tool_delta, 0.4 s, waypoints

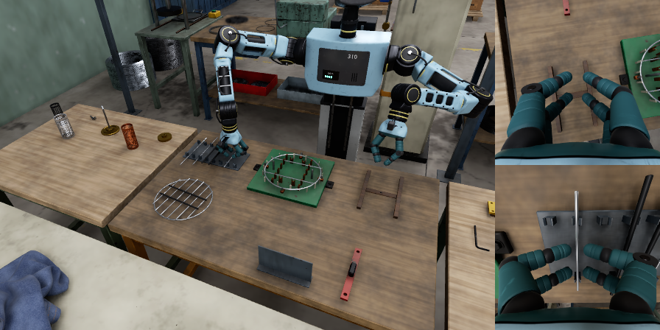R -110 851 1153, 0 100 0, -91 0 42, 14, tips 19 -15 109, 19 15 109, -19 15 109, -19 -15 109. L 411 706 902, -30 85 -43, -82 0 57, 14, tips 19 15 131, 19 -15 131, -19 -15 131, -19 15 131. Base. Camera 871, -3 61 79, 100 6 0

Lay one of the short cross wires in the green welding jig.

R500500448500500500501t500500500i500500500m500500500r500500500 L500500500500500500499t500500500i500500500m500500500r500499500 B500500500
